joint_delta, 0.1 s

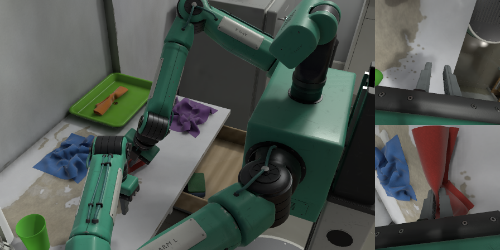R joints 113 0 -125 108 -108 60 25, 538 59 834, 48 -1 -88, -88 1 -48, 8. L joints 84 62 -83 129 88 -93 -24, 442 266 882, 0 0 -100, -100 0 0, 22. Torso joints 537. Base. Camera 14 796 1692, 31 -72 -62, -91 -40 1

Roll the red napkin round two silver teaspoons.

R505483476508413524567498 B500500500
